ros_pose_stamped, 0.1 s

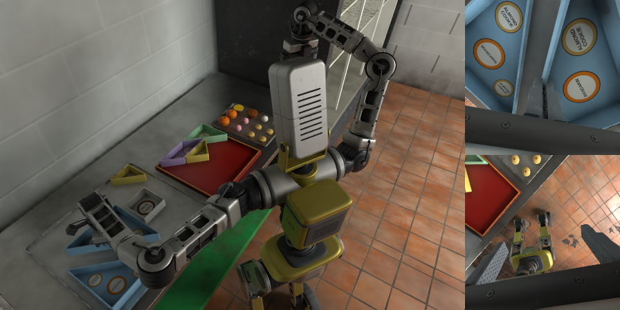R 363 -176 433, 0 0 -100, 0 -100 0, 110. L 178 606 91, -1 0 -100, 97 -23 -1, 3. Base. Camera -485 455 1031, 65 -28 -70, -41 -91 -1
right_pose: {position: {x: 0.3630, y: -0.1758, z: 0.4325}, orientation: {x: -1.000, y: 0.000, z: 0.000, w: 0.000}}
right_gripper: {position: 0.1100}
left_pose: {position: {x: 0.1781, y: 0.6061, z: 0.0907}, orientation: {x: -0.785, y: -0.619, z: 0.003, w: 0.002}}
left_gripper: {position: 0.0030}
base: {forward: 0.0000, left: 0.0000, turn_left: 0.000}

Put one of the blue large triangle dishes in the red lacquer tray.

right_pose: {position: {x: 0.3630, y: -0.1759, z: 0.4324}, orientation: {x: -1.000, y: 0.000, z: 0.000, w: 0.000}}
left_pose: {position: {x: 0.1937, y: 0.5838, z: 0.1057}, orientation: {x: -0.804, y: -0.595, z: -0.001, w: 0.000}}
left_gripper: {position: 0.0000}
